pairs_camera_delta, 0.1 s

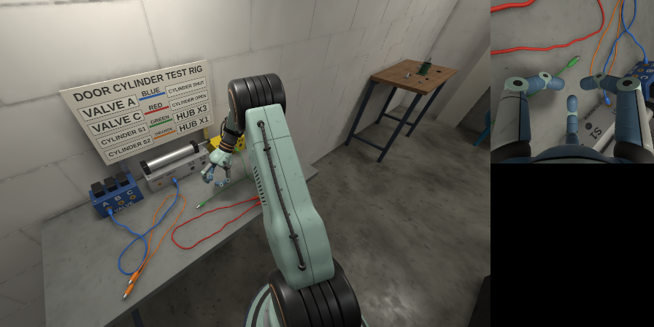R -139 78 813, -41 88 26, -90 -43 6, 27, tips 0 -21 132, 19 11 133, -19 11 133. Base. Camera 704, 0 -73 -68

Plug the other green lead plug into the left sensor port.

position x=-2 y=+2 z=+0 grip=+1 thumb thumb_x=+0 thumb_y=+0 thumb_z=+0 index index_x=+1 index_y=+0 index_z=+0 middle middle_x=+0 middle_y=+0 middle_z=+0 | base forward=+0 left=+0 turn_left=+0.0
